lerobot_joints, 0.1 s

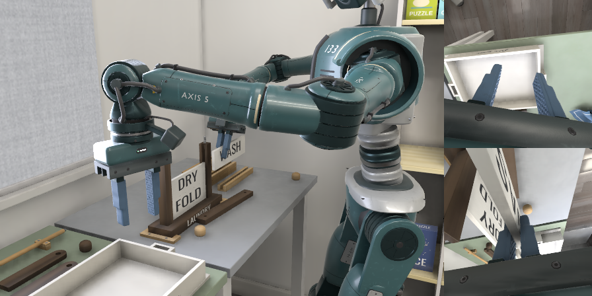R joints 76 55 -90 120 -101 59 -4, 412 -126 191, 15 40 -91, -93 36 0, 8. L joints 76 69 -65 75 82 -101 143, 469 514 279, -1 1 -100, 65 76 0, 45. Torso joints 485. Base. Camera 257 1142 560, 12 -96 -26, -99 -12 -2
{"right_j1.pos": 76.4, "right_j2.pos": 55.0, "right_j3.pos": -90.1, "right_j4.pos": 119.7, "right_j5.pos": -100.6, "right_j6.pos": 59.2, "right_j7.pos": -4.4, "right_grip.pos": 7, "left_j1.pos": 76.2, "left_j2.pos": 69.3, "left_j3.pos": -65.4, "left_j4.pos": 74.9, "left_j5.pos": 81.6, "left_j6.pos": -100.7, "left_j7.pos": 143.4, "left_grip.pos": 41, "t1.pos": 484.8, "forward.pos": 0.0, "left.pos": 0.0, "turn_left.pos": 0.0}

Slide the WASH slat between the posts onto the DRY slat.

{"right_j1.pos": 81.2, "right_j2.pos": 44.6, "right_j3.pos": -89.5, "right_j4.pos": 111.8, "right_j5.pos": -97.1, "right_j6.pos": 61.9, "right_j7.pos": -2.0, "right_grip.pos": 0, "left_j1.pos": 76.3, "left_j2.pos": 69.2, "left_j3.pos": -65.3, "left_j4.pos": 74.8, "left_j5.pos": 81.7, "left_j6.pos": -100.8, "left_j7.pos": 143.4, "left_grip.pos": 41, "t1.pos": 484.0, "forward.pos": 0.0, "left.pos": 0.1, "turn_left.pos": 0.0}
